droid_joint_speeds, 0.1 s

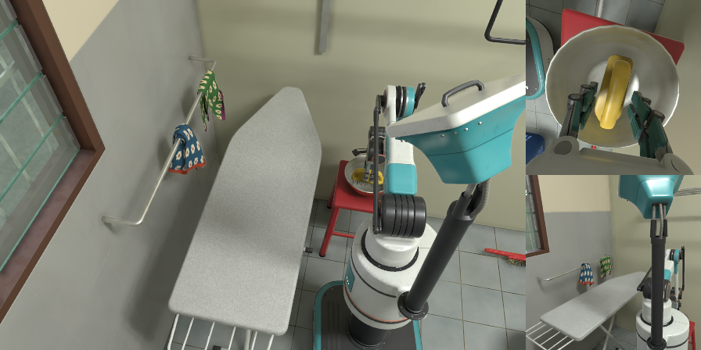R joints 92 77 163 0 90 -85, 2 -620 548, 0 0 -100, -13 -99 0, 65. Torso joints 69. Camera 346 804 2213, 7 -64 -77, -100 -8 -3

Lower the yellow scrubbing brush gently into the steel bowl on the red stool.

[0.00, -0.11, -0.02, 0.00, 0.00, 0.00, 0.46, 0.000]
